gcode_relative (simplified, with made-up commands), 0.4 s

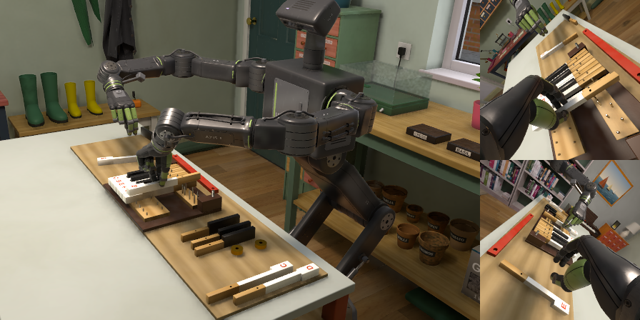R 497 -284 118, 1 30 -95, 11 95 30, 19, tips 15 30 124, 24 64 126, 7 63 125, -10 40 66, -22 39 60. L 549 35 88, 0 -2 -100, 1 100 -2, 7, tips 16 -35 124, 24 -58 125, 6 -57 125, -10 -43 56, -22 -42 51. Base. Camera 1068 1142 675, -53 -75 -40, -83 56 4

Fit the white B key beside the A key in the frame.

T2 G91 G1 X0.8 Y1.6 Z-0.7 A-0.3 B0.0 C-1.0 S0.0
